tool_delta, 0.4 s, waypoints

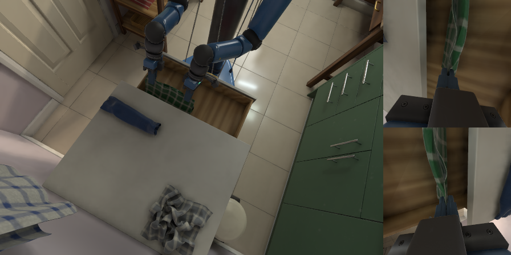R -127 742 461, -14 92 -36, -34 -39 -86, 6. L 43 741 376, -20 92 -33, 49 38 78, 3. Base. Camera 1521, 8 95 30, 100 -8 0

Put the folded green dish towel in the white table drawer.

R504439519509501500501 L504561520491500500502 B500500500
